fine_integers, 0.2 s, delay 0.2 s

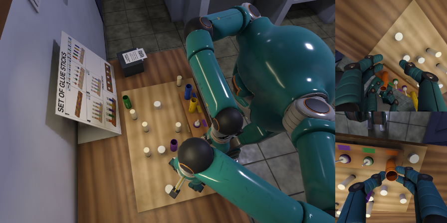R 354 227 119, -1 3 -100, -17 98 3, 17, tips 0 -18 145, 12 17 146, -12 15 146. L 474 299 172, 1 0 -100, 64 -77 0, 35, tips 0 27 145, 12 -26 146, -12 -25 146. Base. Camera 545 392 780, -9 -48 -87, -98 22 -1
35356,22678,11930,2717,-31241,-421,1709,0,-1802,14484,1152,1684,14562,-1151,1549,14615,47354,29933,17244,29510,10729,77,3527,0,2670,14519,1152,-2592,14605,-1151,-2542,14620,0,0,0

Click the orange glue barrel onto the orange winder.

35347,22624,12219,2733,-31199,-287,227,0,-201,13834,1151,587,14163,-1151,254,14118,47409,29988,17173,29509,10726,60,3566,0,2766,14514,1152,-2603,14599,-1152,-2552,14614,5,1,1
